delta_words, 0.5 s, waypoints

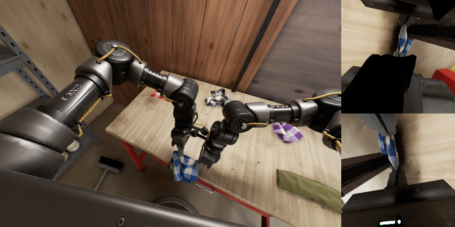R 116 581 183, -33 91 -25, 37 37 85, 4. L 44 553 231, -4 92 -39, -43 -37 -82, 2. Base. Camera 1446, 0 77 64, 100 0 0

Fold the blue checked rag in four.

R right 7 down 4 away 15 tipnear 2 tipleft 1 close 3 L right 10 down 10 away 19 tipnear 2 tipleft 1 close 2
